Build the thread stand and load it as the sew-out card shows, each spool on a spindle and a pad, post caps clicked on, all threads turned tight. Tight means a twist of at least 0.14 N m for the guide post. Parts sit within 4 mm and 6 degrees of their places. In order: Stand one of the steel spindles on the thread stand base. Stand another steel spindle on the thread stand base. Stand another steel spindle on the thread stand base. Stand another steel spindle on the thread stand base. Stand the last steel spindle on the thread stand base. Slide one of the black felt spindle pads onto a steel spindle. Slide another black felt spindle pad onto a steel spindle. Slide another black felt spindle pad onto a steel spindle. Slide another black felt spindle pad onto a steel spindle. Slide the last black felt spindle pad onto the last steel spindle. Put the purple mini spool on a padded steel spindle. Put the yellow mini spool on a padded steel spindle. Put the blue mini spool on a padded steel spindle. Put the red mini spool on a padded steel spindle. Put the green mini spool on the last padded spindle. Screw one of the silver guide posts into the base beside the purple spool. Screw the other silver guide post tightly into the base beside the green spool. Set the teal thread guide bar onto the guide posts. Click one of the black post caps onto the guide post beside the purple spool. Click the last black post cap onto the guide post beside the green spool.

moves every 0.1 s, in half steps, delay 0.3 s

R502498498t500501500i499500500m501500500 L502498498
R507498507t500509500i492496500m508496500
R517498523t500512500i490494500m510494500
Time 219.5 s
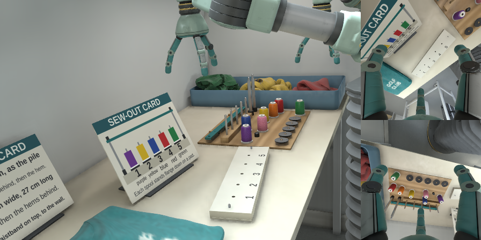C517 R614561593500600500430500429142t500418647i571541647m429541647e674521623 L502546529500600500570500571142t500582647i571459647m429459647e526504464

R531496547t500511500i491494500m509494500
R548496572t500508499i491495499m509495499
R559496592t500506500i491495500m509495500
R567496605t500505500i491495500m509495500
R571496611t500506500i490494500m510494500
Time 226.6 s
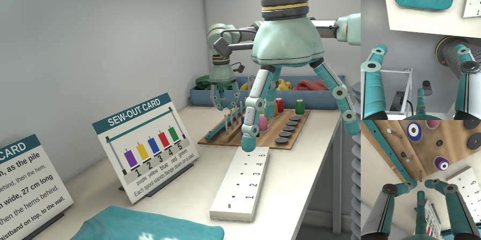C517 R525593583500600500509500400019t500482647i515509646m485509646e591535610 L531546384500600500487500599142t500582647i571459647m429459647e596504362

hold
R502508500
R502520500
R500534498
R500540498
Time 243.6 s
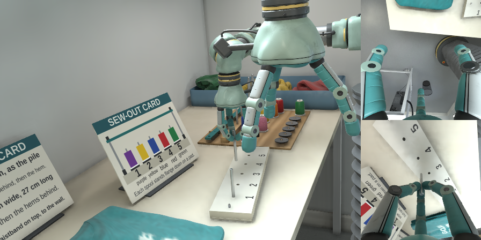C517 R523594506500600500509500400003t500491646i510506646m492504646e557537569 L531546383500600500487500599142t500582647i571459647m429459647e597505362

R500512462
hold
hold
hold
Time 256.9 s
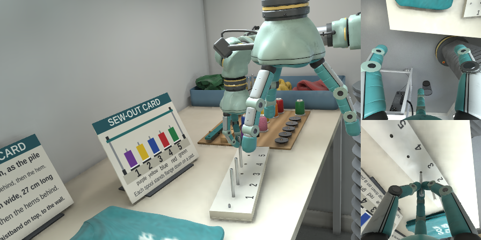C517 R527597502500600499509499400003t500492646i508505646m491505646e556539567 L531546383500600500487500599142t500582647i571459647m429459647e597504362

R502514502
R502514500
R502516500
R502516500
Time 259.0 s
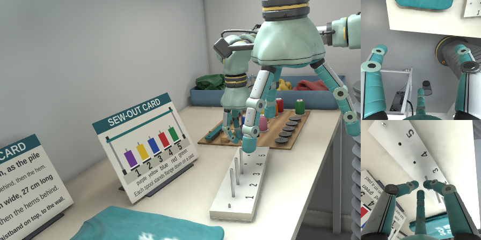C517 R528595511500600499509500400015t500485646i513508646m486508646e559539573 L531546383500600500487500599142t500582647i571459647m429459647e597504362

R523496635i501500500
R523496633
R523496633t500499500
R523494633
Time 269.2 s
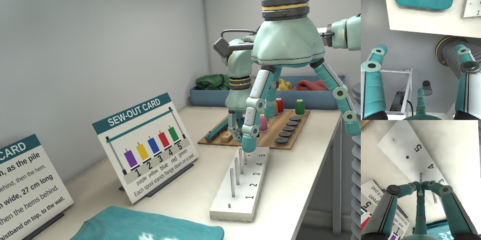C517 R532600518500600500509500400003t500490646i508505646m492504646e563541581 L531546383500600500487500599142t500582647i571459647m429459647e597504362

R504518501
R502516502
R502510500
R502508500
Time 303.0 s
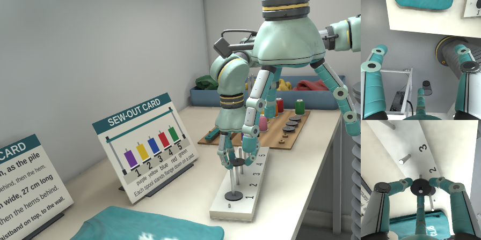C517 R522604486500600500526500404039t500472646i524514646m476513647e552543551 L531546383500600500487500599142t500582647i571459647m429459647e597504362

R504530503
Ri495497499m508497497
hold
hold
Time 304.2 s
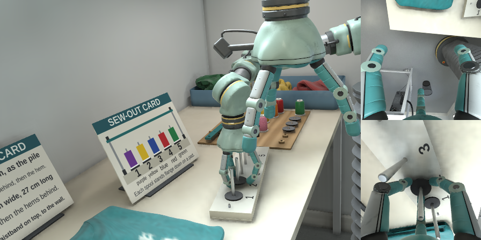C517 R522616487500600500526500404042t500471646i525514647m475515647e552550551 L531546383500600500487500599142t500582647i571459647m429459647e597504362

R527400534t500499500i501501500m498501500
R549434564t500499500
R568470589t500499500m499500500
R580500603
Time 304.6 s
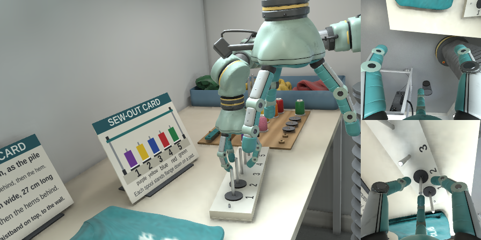C517 R522602487500600499527500404049t500468646i529516647m472517647e552541552 L531546383500600500487500599142t500582647i571459647m429459647e597504362

R583514607
R583518607
R581520607
R579518609
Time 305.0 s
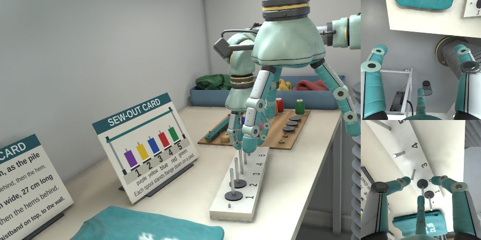C517 R532594500499600499526500404051t500467646i529517647m471517647e556537567 L531546383500600500487500599142t500582647i571459647m429459647e597504362

R579520609
R576518612
R575518612
R570518615
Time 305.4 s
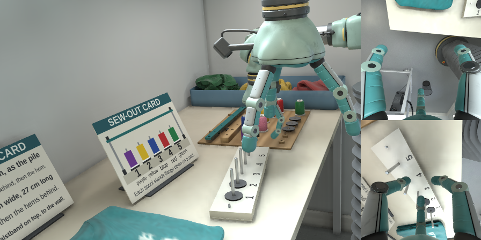C517 R546598518499600499526499404051t500467646i529517647m471517647e566540586 L531546383500600500487500599142t500582647i571459647m429459647e597504362

R566518615
R564520616
R561518618
R559518620
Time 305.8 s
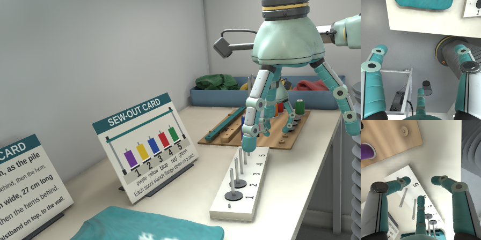C517 R558601537499600499526499404051t500467646i529517647m471517647e583541604 L531546384500600500487500599142t500582647i571459647m429459647e596504362

R557518620
R557518620
R555518619
R552518615
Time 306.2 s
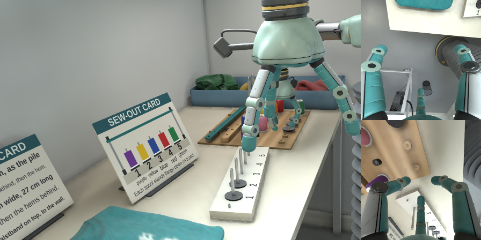C517 R568605558500600499526499404051t500467646i529517647m471517647e606539617 L531546384500600500487500599142t500582647i571459647m429459647e596504362

R547518604e601482513
R535520578502500500500e572492507
R523520550
R513514524
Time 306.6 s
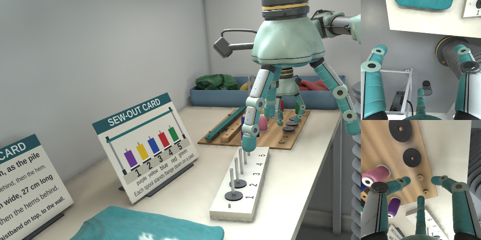C517 R578609578500600499526499404051t500467646i529517647m471517647e630535624 L531546384500600500487500599142t500582647i571459647m429459647e596504362

hold
hold
hold
R502498498
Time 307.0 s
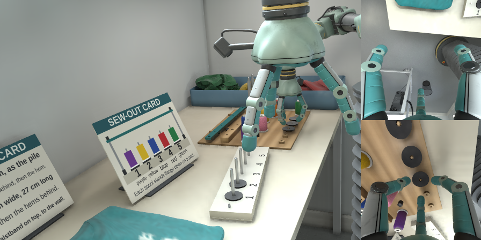C517 R582612589500600500527500404051t500467646i529517647m471517647e640534624 L531546384500600500487500599142t500582647i571459647m429459647e596504362

hold
R502504498
R502512498
R500522498
R500530500
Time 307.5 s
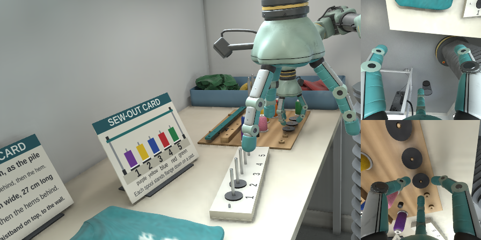C517 R582613589500600500526500404051t500467646i529517647m471517647e640533624 L531546384500600500487500599142t500582647i571459647m429459647e596504362

R500532500
R502530498
R502520498
R502510498
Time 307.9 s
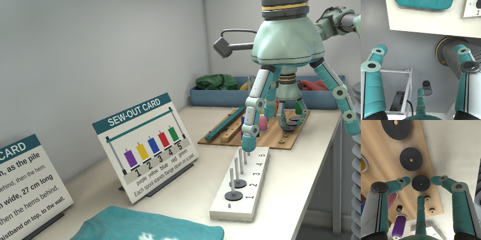C517 R582616589500600500526500404051t500467646i529517647m471517647e639534624 L531546384500600500487500599142t500582647i571459647m429459647e596504362

hold
hold
hold
hold
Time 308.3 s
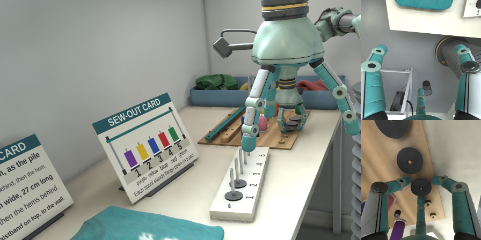C517 R582621589500600500527500404051t500467646i529517647m471517647e637534624 L531546384500600500487500599142t500582647i571459647m429459647e596504362

hold
R501496496
hold
hold
R502498498
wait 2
Rt500504501i495497500m505497500
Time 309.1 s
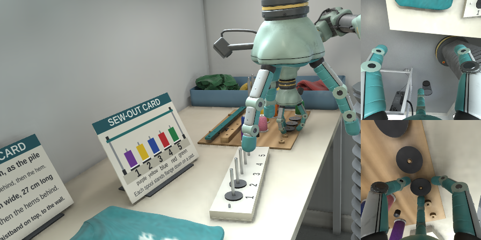C517 R582621589500600500526500404051t500467646i529517647m471517647e637535624 L531546384500600500487500599142t500582647i571459647m429459647e596504362

hold
Rt500505500
Rt500506500i495497500m505497500
Rt500503500i495497500m501500500
Rt500503499i496498499m504498499
Rt500506497i492496496m508495496
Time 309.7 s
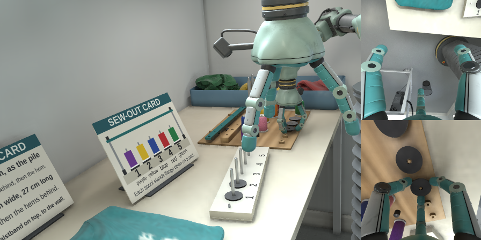C517 R582621589500600500526500404042t500470647i525514647m475515647e637535624 L531546384500600500487500599142t500582647i571459647m429459647e596504362

Rt500505498i494497497m507495497
Rt500503499i495498498m506496498
hold
R502498498
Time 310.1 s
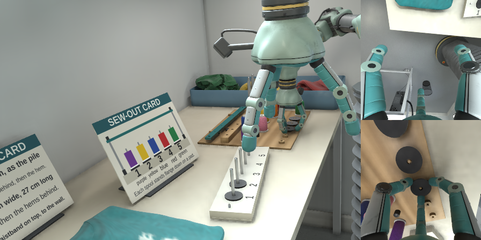C517 R582621589500600500526500404039t500472647i524513647m475514647e637535624 L531546384500600500487500599142t500582647i571459647m429459647e596504362

Rm506497498
R501490496
R497474492
R484460473
R466450444
R450450416
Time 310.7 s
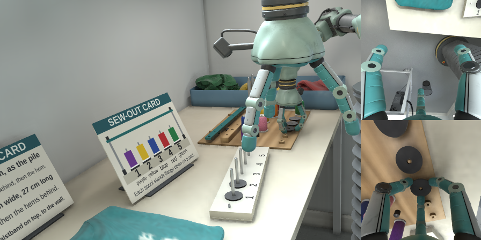C517 R582621589500600500526500404039t500472647i524513647m475514647e637535624 L531546384500600500487500599142t500582647i571459647m429459647e596504362

R438452398
R433454391
R429456389
R431456389e360508451
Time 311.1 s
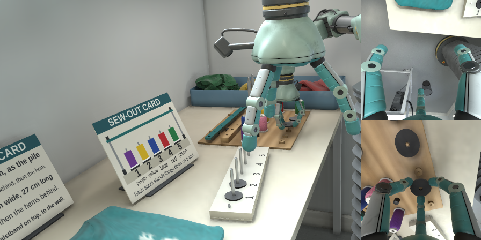C517 R577614581500600500526500404039t500472647i524513647m475514647e630536624 L531546384500600500487500599142t500582647i571459647m429459647e596504362

R432454387
R434454387
R432454387
R431456389
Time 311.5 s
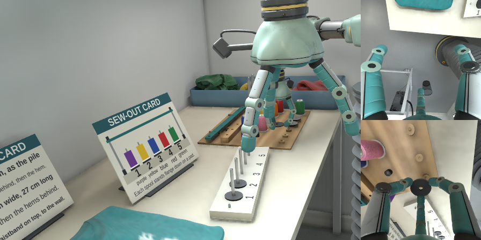C517 R565607563500600500527500404039t500472647i524513647m475514647e608539618 L531546384500600500487500599142t500582647i571459647m429459647e596504362

R431456389
R431454389
R431454389
R431454389
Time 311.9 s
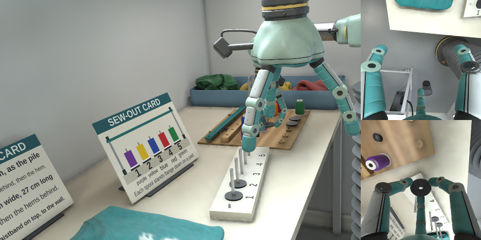C517 R553599543500600500527500404039t500472647i524513647m475514647e586538606 L531546384500600500487500599142t500582647i571459647m429459647e596504362

R431456389
R433456391
R438460396
R448470414
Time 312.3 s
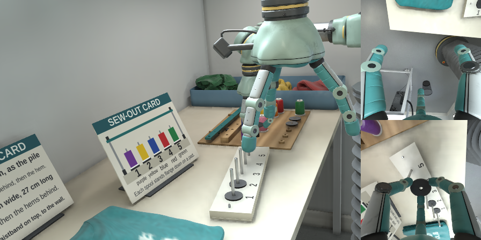C517 R541592525500600500526500404039t500472647i524513647m475514647e569535589 L531546383500600500487500599142t500582647i571459647m429459647e596504362

R465488438
R479498465
hold
hold
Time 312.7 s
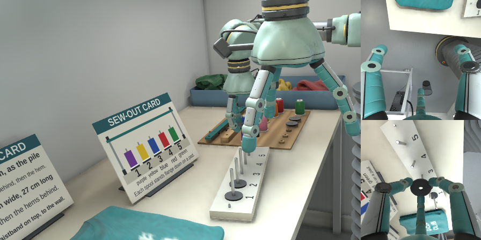C517 R530586506500600500526500404039t500472647i524513647m475514647e558531571 L531546383500600500487500599142t500582647i571459647m429459647e596504362

hold
hold
hold
hold
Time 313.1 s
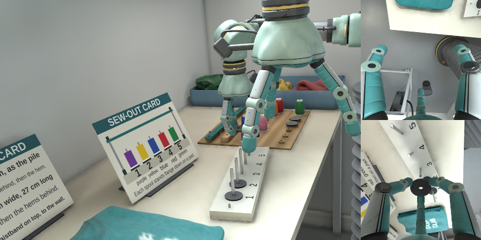C517 R527586502500600500527500404039t500472647i524513647m475514647e556531566 L531546383500600500487500599142t500582647i571459647m429459647e597504362

hold
R502498502
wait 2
R504518503
R504538503
R504556503
R504560503
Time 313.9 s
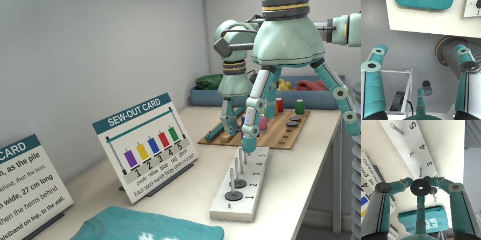C517 R527586502500600500527500404039t500472647i524513647m475514647e556531566 L531546383500600500487500599142t500582647i571459647m429459647e597504362

R504552503
R502540502
R502526502
R502520500
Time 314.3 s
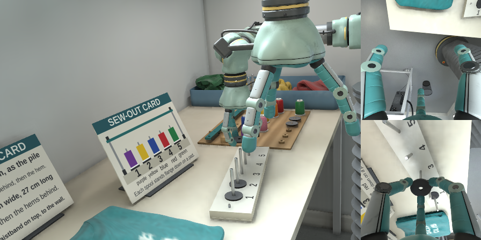C517 R527595502500600500526500404039t500472647i524513647m475514647e556536567 L531546383500600500487500599142t500582647i571459647m429459647e597504362

R502524500
R502532500
R502548502
R502560502
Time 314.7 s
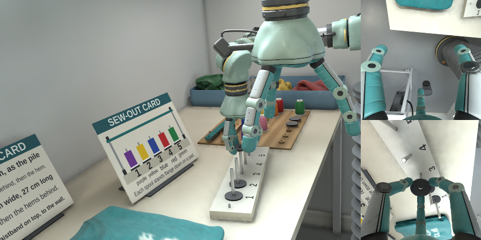C517 R527600502500600500526500404039t500472647i524513647m475514647e556540567 L531546383500600500487500599142t500582647i571459647m429459647e597504362

R504564503
R502556500
R502542500
R502528500
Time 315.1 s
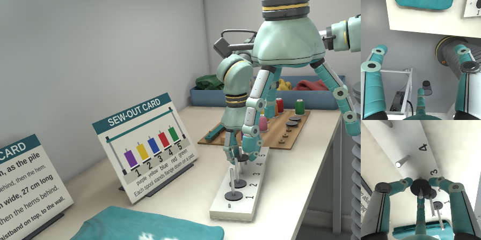C517 R527609502500600500527500404039t500472647i524513647m475514647e556545566 L531546383500600500487500599142t500582647i571459647m429459647e597504362

R502514502
hold
hold
hold
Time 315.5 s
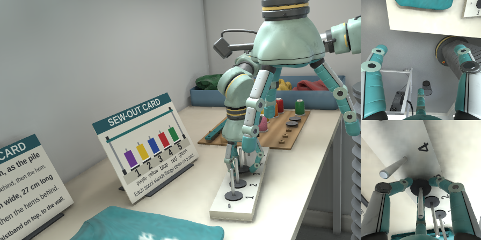C517 R527616502500600500526500404039t500472647i524513647m475514647e557550566 L531546383500600500487500599142t500582647i571459647m429459647e597504362

R502496500i497499499m505497498
R502492500t500501500i499500500m502499500
R502476500t500499500i501500500m499500500
R502458500t500498500i502501500m498501500
R502428502t500496500i503502500m497502500e492448499
R505404505t500496500i504502500m496502500e493434503
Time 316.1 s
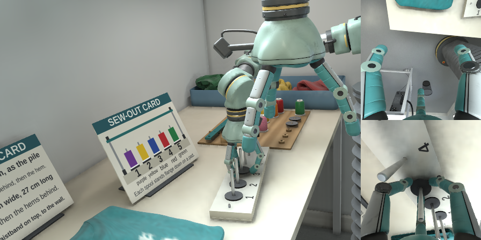C517 R527617502500600500526500404040t500472647i524514647m475514647e557551566 L531546383500600500487500599142t500582647i571459647m429459647e597504362

R514392516t500496500i503502500e501430518
R530400533
R552434560i501501500
R569470583
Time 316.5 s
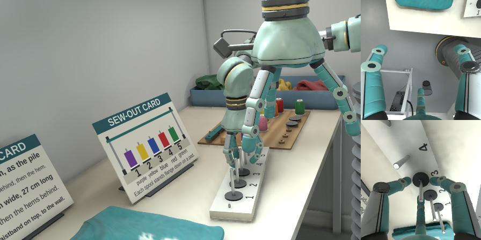C517 R527607502500600500526500404047t500468647i527515647m472516647e556543567 L531546383500600500487500599142t500582647i571459647m429459647e597504362

R581502599
R584514603
R586518606
R584518605
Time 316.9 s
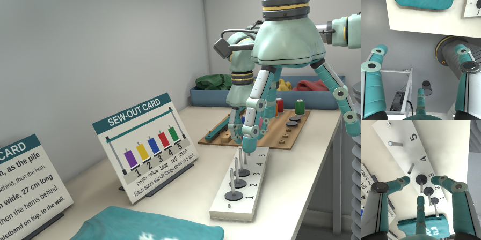C517 R534594511499600500526500404052t500466647i529517647m470517647e560536576 L531546383500600500487500599142t500582647i571459647m429459647e597504362

R582518605
R580520605
R579520609
R575520610
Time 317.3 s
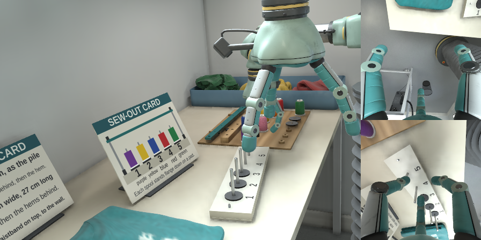C517 R546597526499600500526500404052t500466647i529517647m470517647e573538594 L531546384500600500487500599142t500582647i571459647m429459647e596504362

R573518612
R569518611
R566518615
R564518615
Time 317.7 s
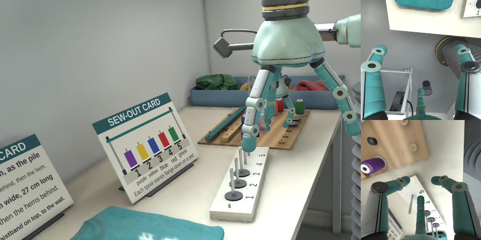C517 R559600544499600500527500404052t500466647i529517647m470517647e592539610 L531546383500600500487500599142t500582647i571459647m429459647e596504362

R561518618
R560518618
R557518620
R556518617e616484507
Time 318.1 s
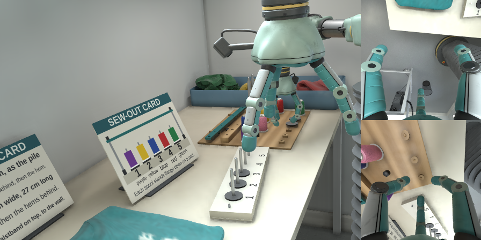C517 R572604566500600500527500404052t500466647i529517647m470517647e616537621 L531546384500600500487500599142t500582647i571459647m429459647e596504362

R552518613e607488502
R550518600
R538520574
R525520548
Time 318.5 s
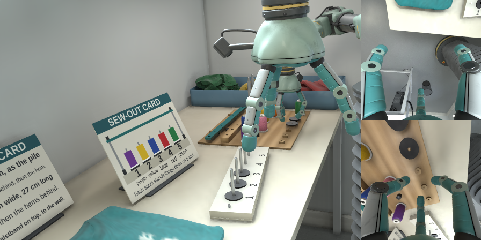C517 R582608587500600500527500404052t500466647i529517647m470517647e640533624 L531546384500600500487500599142t500582647i571459647m429459647e596504362

R513514522
hold
hold
hold
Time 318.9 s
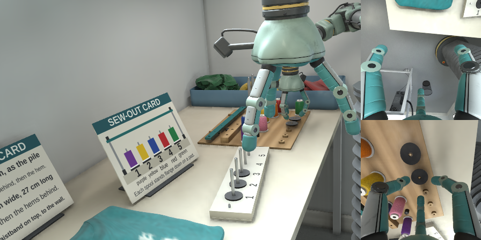C517 R588612601500600499527499404052t500466647i529517647m470517647e652532624 L531546384500600500487500599142t500582647i571459647m429459647e596504362

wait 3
R501498496
hold
hold
R502496498
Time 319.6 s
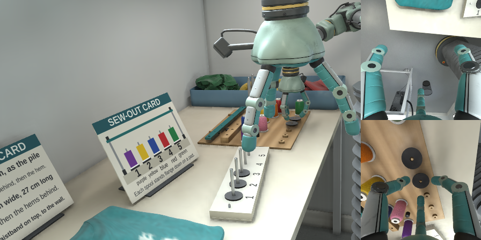C517 R589613603500600500526500404052t500466647i529517647m470517647e653532624 L531546384500600500487500599142t500582647i571459647m429459647e596504362

hold
hold
R502506498
R502516498
R502528498
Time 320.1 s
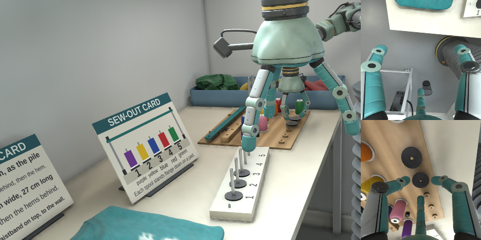C517 R589613602500600500526500404052t500466647i529517647m470517647e652532624 L531546384500600500487500599142t500582647i571459647m429459647e596504362

R500534500
R502532500
R502526500
R502514498
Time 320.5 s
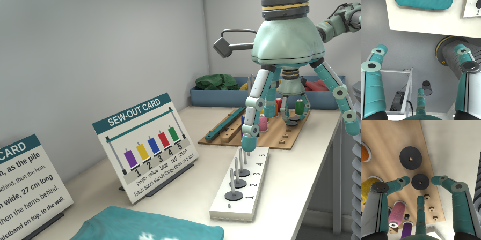C517 R589616602500600500527500404052t500466647i529517647m470517647e652532624 L531546384500600500487500599142t500582647i571459647m429459647e596504362

hold
hold
hold
Rt500505500i496498500m505498500
